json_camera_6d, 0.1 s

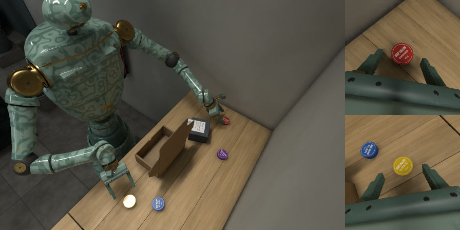R -224 344 868, 36 90 23, -82 42 -38, 84. L 313 7 1184, 66 53 53, -12 77 -62, 84. Base. Camera 977, 4 -61 -79
{"right": {"position": [-0.224, 0.344, 0.868], "rotation": [0.439, 0.053, -0.897, -0.824, 0.422, -0.378], "gripper": 0.084}, "left": {"position": [0.313, 0.007, 1.184], "rotation": [0.744, -0.349, -0.570, -0.117, 0.772, -0.625], "gripper": 0.084}, "base": [0.000, 0.000, 0.000]}

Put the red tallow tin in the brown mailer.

{"right": {"position": [-0.224, 0.344, 0.868], "rotation": [0.439, 0.054, -0.897, -0.824, 0.422, -0.378], "gripper": 0.084}, "left": {"position": [0.329, 0.025, 1.204], "rotation": [0.743, -0.349, -0.571, -0.117, 0.772, -0.625], "gripper": 0.084}, "base": [0.000, 0.000, 0.000]}
